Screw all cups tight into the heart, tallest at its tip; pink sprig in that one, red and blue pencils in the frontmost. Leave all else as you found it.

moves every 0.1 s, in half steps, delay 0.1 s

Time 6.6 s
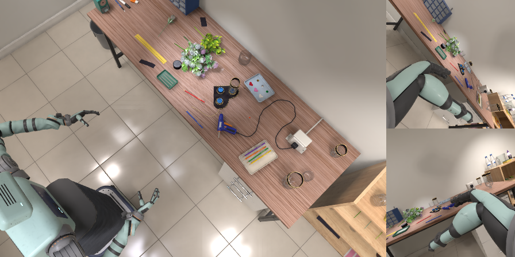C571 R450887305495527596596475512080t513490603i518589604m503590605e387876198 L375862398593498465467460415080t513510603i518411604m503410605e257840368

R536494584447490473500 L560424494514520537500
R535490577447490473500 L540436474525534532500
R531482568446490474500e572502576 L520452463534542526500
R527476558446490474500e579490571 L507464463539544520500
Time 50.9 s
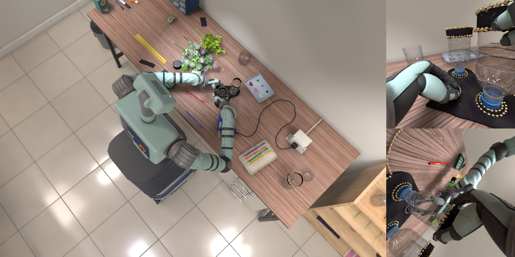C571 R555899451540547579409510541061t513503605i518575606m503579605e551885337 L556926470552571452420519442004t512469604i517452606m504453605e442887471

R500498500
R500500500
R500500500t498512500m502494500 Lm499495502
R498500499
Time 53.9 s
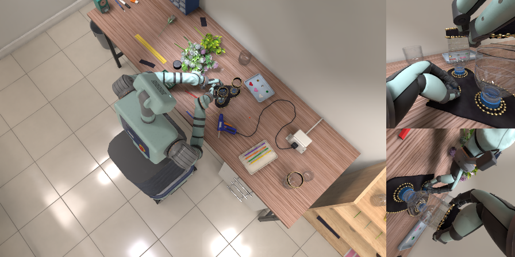C571 R554901453588547512481510598061t513503605i518575605m504579606e512901358 L556926470552570452421519442004t512469604i517452606m504451606e442887471

R501500503500520500500e508492518
R500502504500522500500e505492523
R500502504500520500500e504492523 Lm500504499
R501502503500514500500
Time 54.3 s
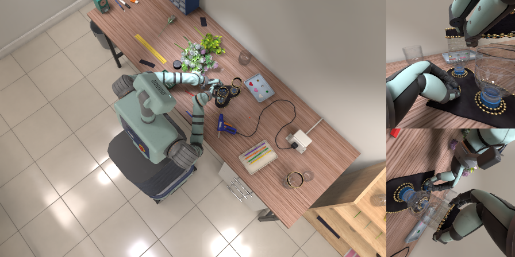C571 R554901453588547500495510599061t513503604i518575605m503579605e513900362 L556926470552570452421519442005t512469604i517452606m504451606e442887471

Lm499505499
hold
hold
Lm500505498
Rt501507500i499498500m501497500 Lm500506498
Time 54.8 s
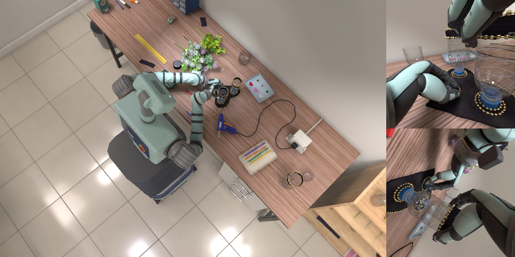C571 R554901454588546496499510599062t512502604i517575605m503578605e512899364 L556925470552570452421519442004t512469604i517452606m503452606e442887471

Rt500501500i500500501m500500501 Lm501506498
Rt500499500i500501500m500501500
Rt500499500i500502500m500502500
Rt500499500i500503499m500502499
Rt500498501i500503500m500503500
Rt501492500i500509500m500508500 Lm500505497
Rt501489498i500510499m500508500
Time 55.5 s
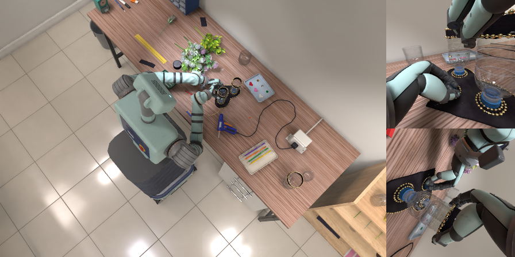C571 R554902454588547496499510599068t512498604i517578605m503581605e512899364 L556925470552570452421519442003t512469604i517452606m504453606e442887471

Rt501493499i500508499
hold
Lm499503499
Rt500501500
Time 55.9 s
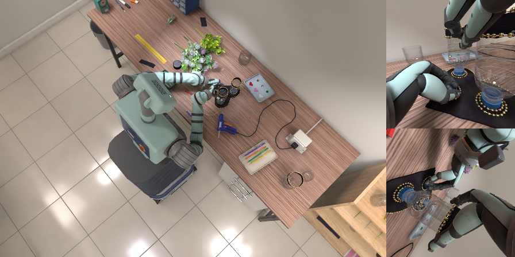C571 R554902454588547496499510599080t513489603i517587605m503589605e512899364 L556926470552570452420519442003t512469604i517452606m504454604e442887471

R501496498502504513500e509494509
R504492500506514535500e515486527 Lm500502500
R509488500508522552500e517480539 Lm500501500
R509486500510524556500e520478538
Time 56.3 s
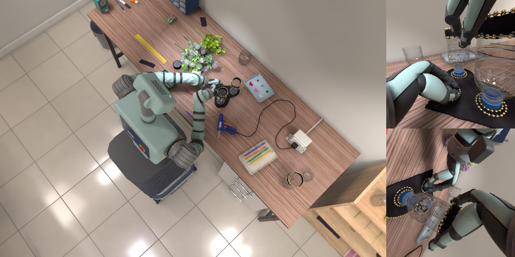C571 R555901454578562492504508600080t513490603i517588605m503589605e514898366 L556926470552570452420519442003t512469604i517452606m503455604e442887471

R507486499510522556500e525476532 Lm500500501
R508488498513522555500e529478525 Lm500499501
R510488499516524554500e532480516
R510490499518524554500e537484507 Lm500498501
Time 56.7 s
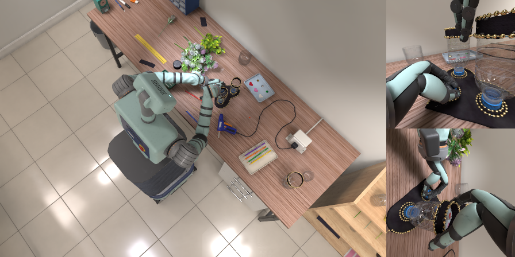C571 R556900454544589488519504598080t513490603i517588605m503589605e519893373 L556926470552570452420519442002t512469604i517452606m503455604e442887471

R511490497521522553500e544486495 Lm500498502
R510492494522522551500e548490483
R507492495517518539500e539492483 Lm500497502
R504494497509508521500e519496490 Lm500496502
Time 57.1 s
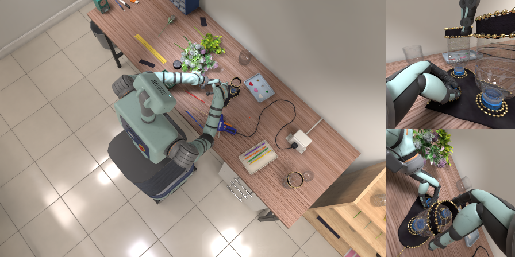C571 R557899454505600498535500594080t513490603i517588605m503589605e528890372 L556926470552570452420519442002t512469604i517452606m504455604e442887471

hold
R498498499 Lm500496503
Lm500495503
hold
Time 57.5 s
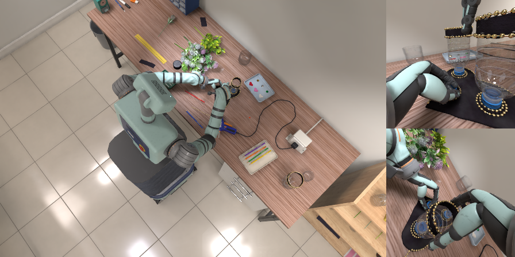C571 R556899454500600500537500593080t513490603i517588605m503589605e530890371 L555926470552570452420519442003t512469604i517452606m504454605e442887471

hold
R501498498 Lm499495502
Lm499494503
R501498498
Lm499494503
Lm499494503
hold
R497492498e505498498 Lm499494503
R492488498e511496497
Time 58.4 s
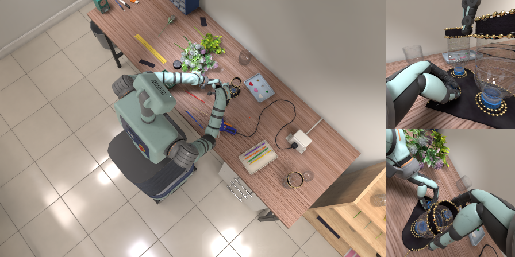C571 R557899454500600500537500593080t513490603i517588605m503589605e530890371 L556926470552570452420519442003t512469604i517452606m503453605e442887471

Lm499493503
hold
hold
Rt500510502i500495501m500495500
Ri500495501 Lm500494502
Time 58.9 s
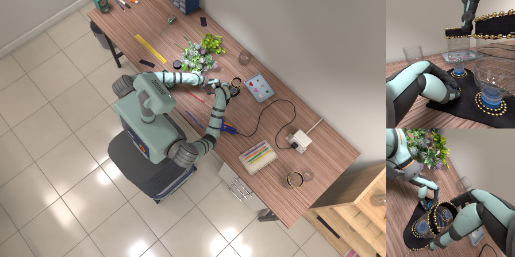C571 R556898453500600500537500593080t513490603i517587605m503589605e531890370 L556925470552570452420519442004t512469604i517452606m503452605e442887471

Rt500508501i500496500m500495500
Rt500505500i500504499m500495500
Rm500495500
Rt499498500m500495500
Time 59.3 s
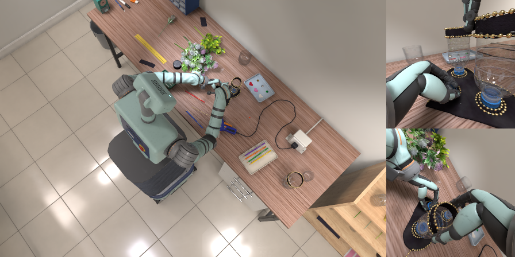C571 R556897454500600500537500593071t513500605i517584606m503582605e531889370 L556926470552570451420519442004t512469604i517452606m504452605e442887471

Rm500495500 Lm499495503
Rt500506500i500498501m500499500
Rt500514500i500493502m500497500
Rt501518500i500490502m500495500
Ri500492502 Lm499496502
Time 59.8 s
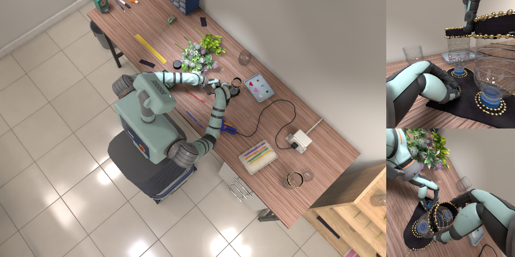C571 R556898453500600500537500593066t513503605i517583606m503581605e531890370 L556925470552570452420519442004t512469604i517452606m503451606e442887471

Rt500515500i500493502m501492500
R500498500500522500500m501491500e505498498
R498498499500558500500e511494501 Lm500497502
R499498497500584500500m500492500e511488513
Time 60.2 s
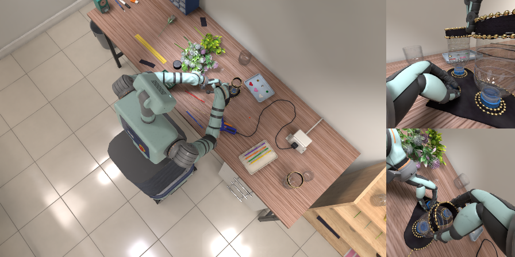C571 R556898453500600500555500583064t512504605i518581607m504580605e532889370 L556925470552570452420519442004t512469604i517452606m503451606e442887471

R501500498500590500500e502482529
R501500498500592500500e490480543
R499500497500592500500e470480554 Lm499498501
R499500497501570498500e469484547
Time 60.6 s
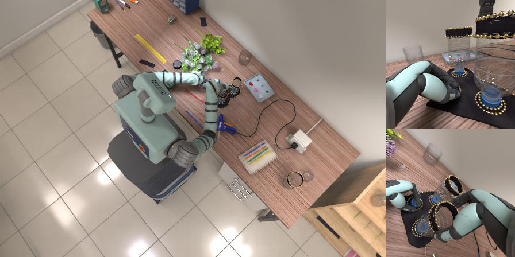C571 R556898453500600500593500537063t513504605i518581607m504579605e532886376 L556925470552570452421519442004t512469604i517452606m504451606e442887471

R498498499501534498500
Lm499499501
hold
Lm500499501
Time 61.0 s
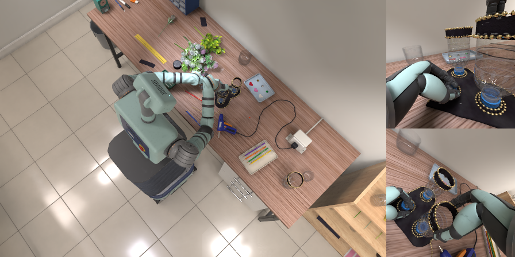C571 R556898454500600500599499514063t513504605i518581607m504579606e527884382 L556925470552570451420519442004t512469604i517452606m503452606e442887471

Rt500507500i499497501m500496500
Rt500499500i500499500m500499500
Ri500501500m500501500
Rt500499500i500501500m500502500
Rt500499500m500503500
Rt500498500i500501500m500503500 Lm499499501
R501498498t499489499i500503499m500507500
Ri500505499
Ri499506498
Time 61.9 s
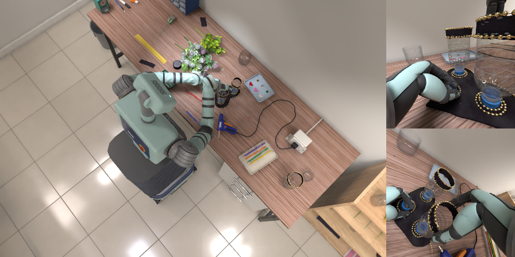C571 R556898453501600500599499514073t513498605i518584606m503584606e527884382 L556925470552570451420519442004t512469604i517452606m503452606e442887471

hold
hold
Ri501500500 Lm500499500
R501498498500478500500i500499500
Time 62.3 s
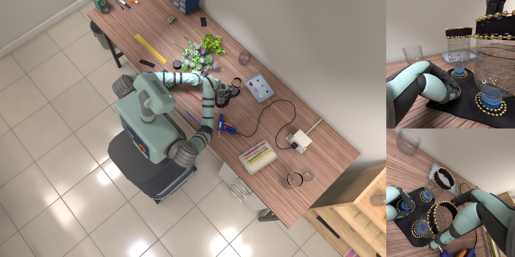C571 R556898453500600500599500514080t513491604i518590604m503588606e527884382 L556925470552570452420519442004t512469604i517452606m503452605e442887471

R500496500500438500500e579490448
R501498498500410500500i500499500e617472425
R500498496499400502500 Lm500500501
R500498496498398503500
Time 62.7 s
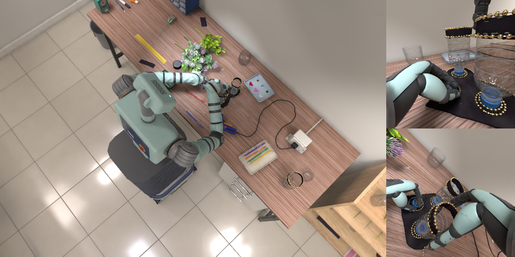C571 R556898454501600500580499560080t513491604i518588604m504588606e541882372 L556926470552570451420519442004t512469604i517452606m504452605e442887471

R499496497499398502500
R498496499502398501500 Lm499500501
R498496499501398503500
R501496498501398503500
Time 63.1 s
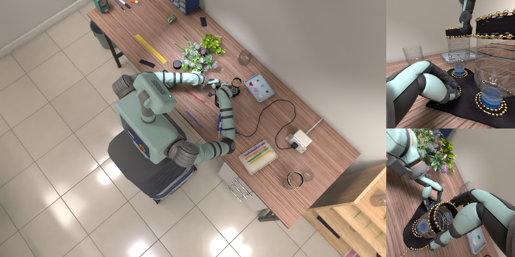C571 R556898453501600499516501599080t513491604i518588604m504588606e555875361 L556925470552570452421519442004t512469604i517452606m503452605e442887471

R503496499501400503500e512472520
R500496500501400503500
R497496501500400500500
R500496500500400500500
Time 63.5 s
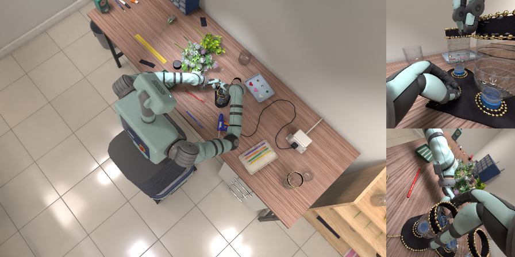C571 R556898453501600499436501577080t513491604i518588604m504588606e559866367 L556925470552570452420519442003t512469604i517452606m503453605e442887471

R500496500500400500500
R497496501500400500500 Lm500499501
R497496501500400500500
R497496498500424500500
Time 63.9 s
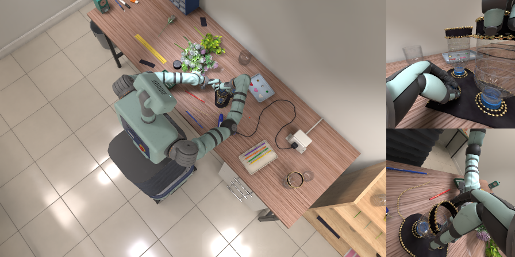C571 R556898453500600500402500520080t513491604i518588604m504588606e556857381 L556926470552570452421519442003t512469604i517452606m503453605e442887471

R497496498498464499500
R497496496
hold
hold
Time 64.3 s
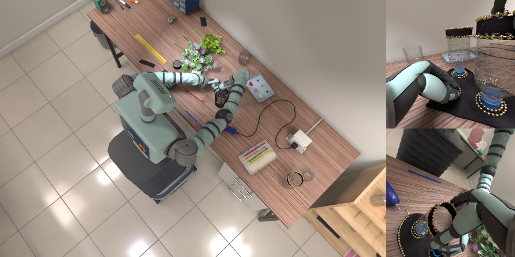C571 R556898454500600500400500494080t513491604i518588604m504588606e549849393 L556926470552570452420519442004t512469604i517452606m503453605e442887471

Rt500508501i500492501m500496500
hold
Ri500493501m500496500
Rt500504500i500494500m500496500
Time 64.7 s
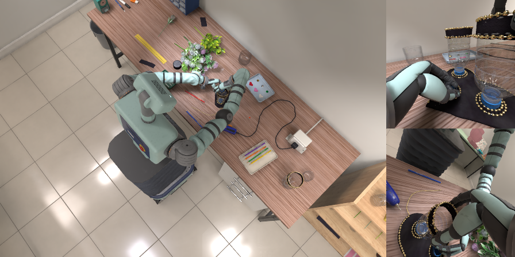C571 R556898454500600500400500495073t513497605i518581605m504585606e549849392 L556926470552570452420519442003t512469604i517452606m504453605e442887471

Rt500499500i500495500m500496500
Ri500501500m500496500
Ri500501500m500496500 Lm500498500
Rm500495500
hold
Rm500495500
Rt500503501i500497501m500499500 Lm499499501
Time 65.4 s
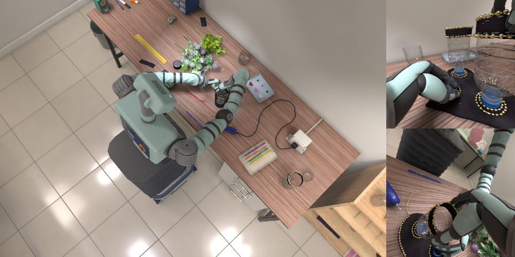C571 R556898454500600500400500495068t513497605i518579606m504577606e549849392 L556926470552570451420519442004t512469604i517452606m504452605e442887471

Rt500509501i500493501m500498500
Rt500515501i500490500m500496499 Lm499499502
Rt500516501i499490500m500495499
R499498497502522501500m500494499
R499498497503562499500i499490501m500494500
R500498496501590498500i500490500
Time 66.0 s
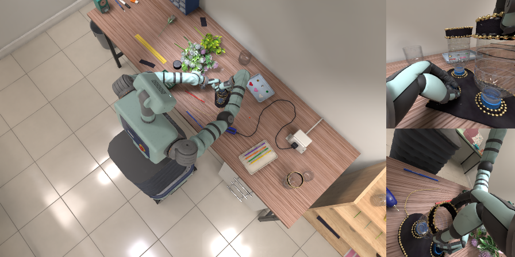C571 R556898454501600500400501508063t513500605i518577605m504576605e551851390 L556925470552570451420519442004t512469604i517452606m503453605e442887471

R500498496502600501500 Lm500499501
R501498498502602501500e520558415
R501498498502602501500
R499498497502600501500
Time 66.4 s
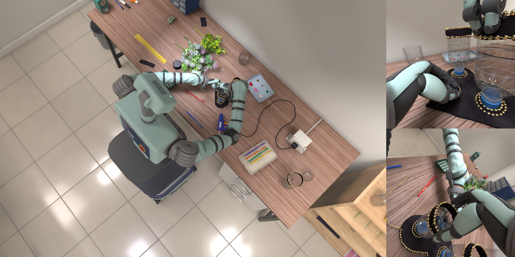C571 R556898453501600500433501574063t512501605i518577605m503576605e559864370 L556926470552570452420519442004t512469604i517452606m504453605e442887471

R499498497502600501500t502513500e498528453
R499500497502600501500
R499500497502602501500
R498498499502602501500e475528511
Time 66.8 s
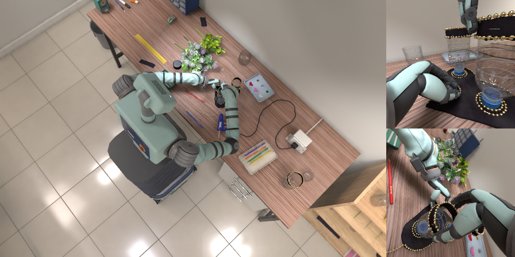C571 R556898453500600500512500599062t512502605i518577605m503576605e559871359 L556926470552570451420519442003t512469604i517452606m504453605e442887471

R498498499500600500500
R500498500500602500500
R500498500501602498500
R498498499499602497500 Lm499497501
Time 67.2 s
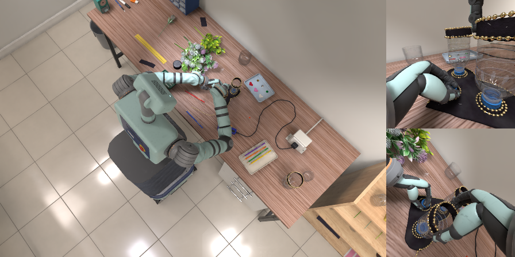C571 R556898453499600501571500571062t513501605i518577605m504576605e552876365 L556926470552570451420519442003t512469604i517452606m504453605e442887471

R498498499498602499500e421518577
R498498499499578497500
R498498499497536496500 Lm499497502
hold
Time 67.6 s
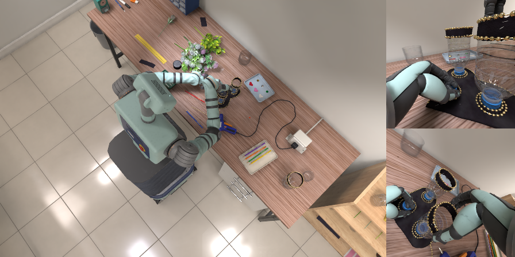C571 R556898453500600501599500516062t513501605i518577605m504576605e537881378 L556926470552570451420519442004t512469604i517452606m503452605e442887471

R499498497 Lm500498502
hold
Rt500506501i499495501m500497500
Rt499500500i500499500m500499500
Rt500499500i500501500m500501500
Rt500499500i500502500m500502500
Rt500498500i500502500m500502500
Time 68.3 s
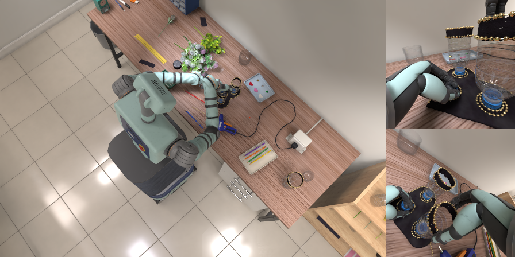C571 R556898453500600500599500515067t513499605i518579605m504577605e535881380 L556926470552570452420519442003t512469604i517452606m504453605e442887471

Rt500498500i500502500m500503500
Rt500492499i500507500m500510500 Lm499497501
Rm500510500
Rt500495499i500506499
hold
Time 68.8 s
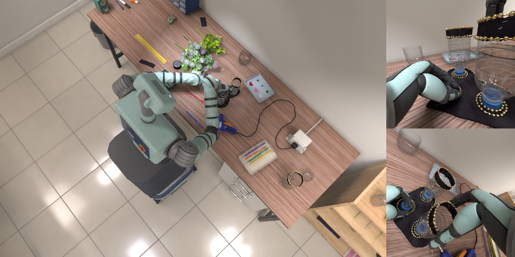C571 R556898453500600500599500515080t513491604i518587605m503587606e535881380 L556926470552570452420519442004t512469604i517452606m503452605e442887471

hold
hold
R500496500502478501500
R500496500502438501500e575478450
R501498498500410500500 Lm500498502
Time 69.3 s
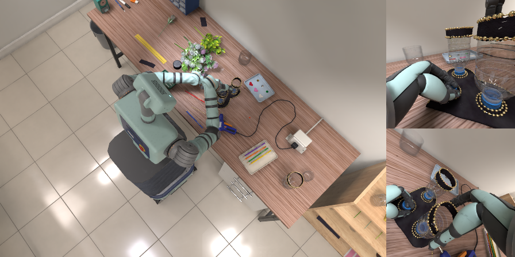C571 R556898454500600500598500521080t513491604i518586605m503589605e538881378 L556926470552570451420519442004t512469604i517452606m503452605e442887471

R500498496500400500500
R500496496499400502500
R499496497499400502500
R498496499500400500500
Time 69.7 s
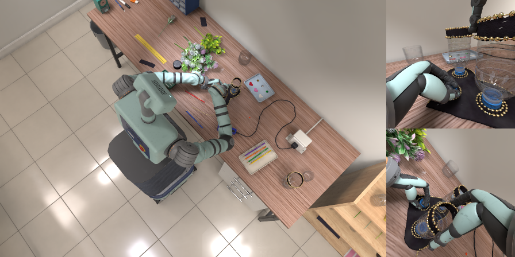C571 R556898453501600500560500580080t513491604i518586605m503589605e555873364 L556926470552570452421519442004t512469604i517452606m504453605e442887471

R501496498502398501500
R501498498501400503500
R501496498499400502500e508476518
R500496500502422501500
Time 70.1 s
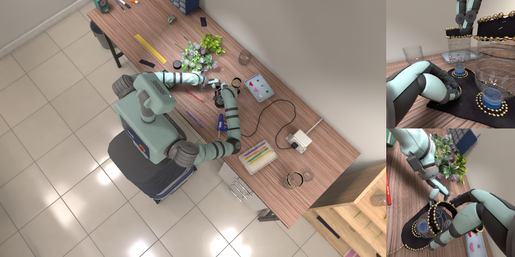C571 R556898453501600500489500599080t513491604i518586605m503589605e562866359 L556926470552570452421519442004t512469604i517452606m504453605e442887471

R499496502503462502500
hold
hold
Rt500502501i500499500m500498500
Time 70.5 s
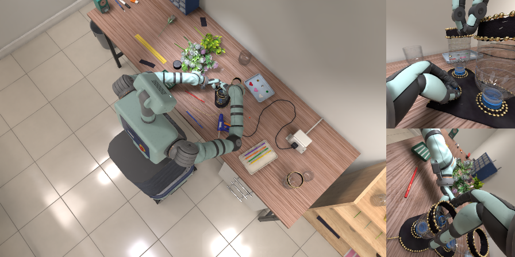C571 R556898453500600501455499589080t513491604i518586605m503589605e562865362 L556926470552570452420519442004t512469604i517452606m504453605e442887471

Rt500504501i500497500m500496500
Rt500505501i500498500m500495500
Ri500500499m500495500
Rt500504500i500506498m500495500
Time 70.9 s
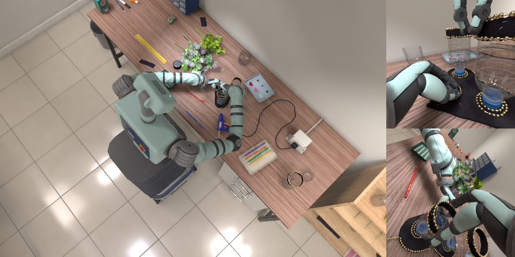C571 R556898453500600501455499589076t513494604i518581607m504584605e562865362 L556926470552570452420519442004t512469604i517452606m504453605e442887471

Rm500495500
Rm500495500
Rt499502499m500495500 Lm499497501
Rt499504500m500495500
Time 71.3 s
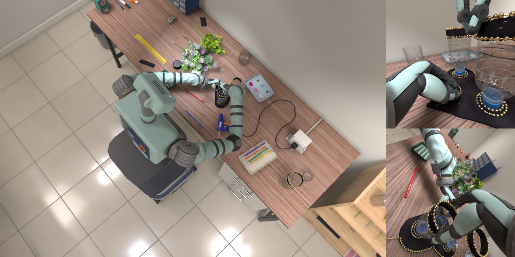C571 R556898453500600501455499589069t513498605i518583606m504578605e562865362 L556926470552570452420519442004t512469604i517452606m504453605e442887471

Rt500505500m500495500
Rt500505500i500504499m499500500
Rt500503501i500502500m500499500
Rt500508501i500498501m500497500 Lm500498501
Rt500514501i500492502m500494500
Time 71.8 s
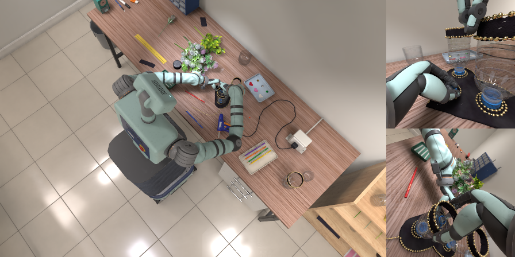C571 R556898453500600501455499589067t513501605i518585606m503577605e562865362 L556926470552570452420519442004t512469604i517452606m503452605e442887471

R498496499500506500500t500515500m500494499
R498498499497536501500i500495501m500494499
R500500500497566501500m500493499
R498498499498578499500 Lm499498502
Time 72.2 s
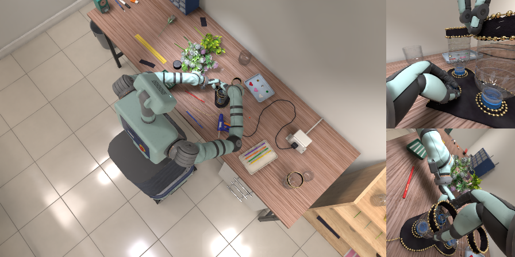C571 R556898453500600500466500594061t512504605i518580607m503576605e562865360 L556926470552570452420519442004t512469604i517452606m504452605e442887471

R498498499500580500500e492516498 Lm499499502
R499500502500582500500m501492500
R500498500500582500500
R498498499500582500500
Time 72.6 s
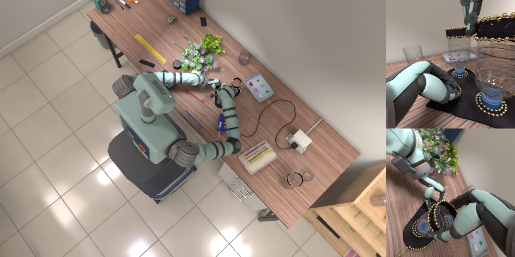C571 R556898453500600499525501597060t513504605i518579607m503576605e561868359 L556925470552570452421519442004t512469604i517452606m503452606e442888471

R500500500500578500500
R500498500499548497500 Lm500500501
Rt503512499i499497500m499492499
R500498500500504500500
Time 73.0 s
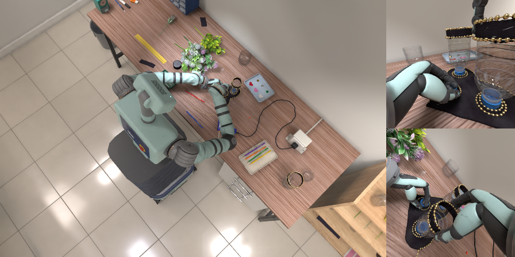C571 R556898453500600500569500572060t510504605i518579607m505576605e556871365 L556925470552570452421519442004t512469604i517452606m503452606e442887471

Rt505513500i499498500
Lm500499500
R498498499500504500500 Lm500500499
R498498499500524500500
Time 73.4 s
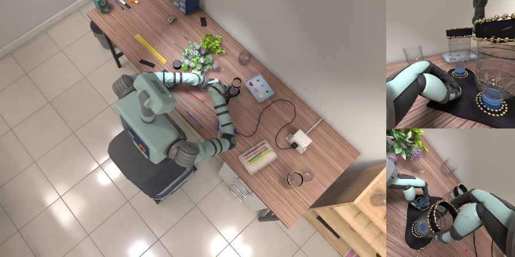C571 R556898453500600500570500571060t511504605i517578607m504575605e556871366 L556925470552570452421519442004t512469604i517452606m503452606e442887471

R500498500499542502500 Lm500501500
R501498498500532500500t506513500
hold
hold
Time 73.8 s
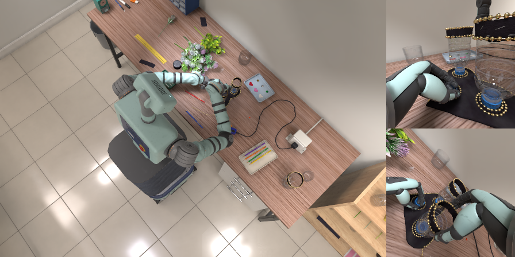C571 R556898453500600500583500556060t510504605i517578607m504576605e553873370 L556926470552570452421519442004t512469604i517452606m504452605e442887471

R500498500500524500500t507513500m499493500
R500498500500544500500 Lm500502500
R497498501498532499500i500498501m499494500
R499500502498512499500t508513500
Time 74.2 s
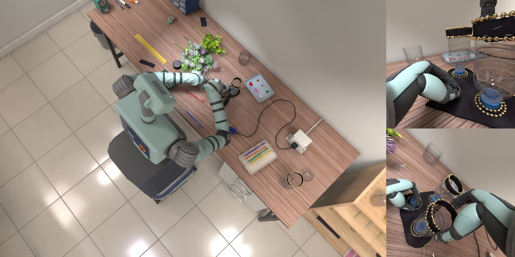C571 R556898453500600500591500541059t510504605i517578607m504574605e549875373 L556925470552571452421519442004t512469604i517452606m504452605e442887471

R499500502500504500500
Rt509513500i500497500m499495499 Lm499502500
Rt507510500m500497499
Rt502503500i500499500m500499500 Lm499502500
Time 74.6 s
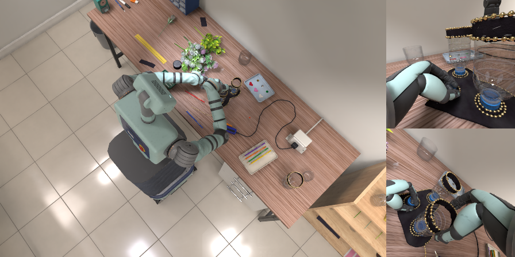C571 R556898453500600499593500537059t510504605i518578607m503574605e547876374 L556925471552571452421519442004t512469604i517452606m504452605e442887471

R501498503t500499500i500502500m500501500
Rt500499500i500503500m500502500 Lm500503500
Rt501499500m500503500
Rt501499501
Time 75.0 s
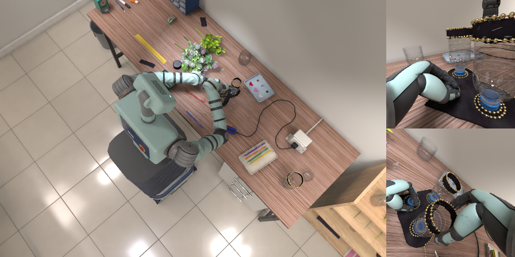C571 R556898453500600499593500536063t508501604i518579607m503575605e547876374 L556925471552570452421519442004t512469604i517452606m503452605e442887471

Rt502495501i500502500m500507501
Rt504489498i500505498m500513500
Rt505489498i500507498 Lm501502500
Rt503494498i500507498
